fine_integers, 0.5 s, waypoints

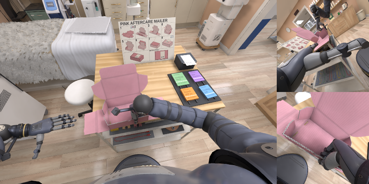R 352 -24 906, -33 1 -94, 94 12 -33, 0, tips 15 31 123, 22 44 124, 4 46 124, -13 46 121, -27 49 109. L 360 375 859, 9 -40 -91, -19 89 -41, 96, tips 122 -1 31, 27 -144 97, 4 -154 101, -18 -145 97, -39 -123 85. Base. Head -8 54. Camera 122 -10 1481, 58 -8 -81, -14 -99 0
35248,-2423,90644,-19025,-21415,3070,0,1522,3137,12350,2151,4449,12362,376,4561,12410,-1260,4553,12067,-2738,4882,10929,36010,37490,85901,-3100,30127,-6417,9600,12199,-109,3089,2672,-14352,9714,418,-15366,10139,-1784,-14477,9695,-3860,-12321,8517,0,0,0,-1412,9441

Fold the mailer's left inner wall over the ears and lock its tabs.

35973,-2468,90660,-19353,-21126,2990,0,1714,5558,11448,1924,3081,11670,520,3855,12022,-1162,4358,11971,-2704,4948,10923,47525,32573,87413,-3508,30985,-5493,9600,12197,-97,3097,2687,-14370,9673,357,-15352,10119,-1823,-14518,9753,-3863,-12320,8519,3,3,1,-1408,9438
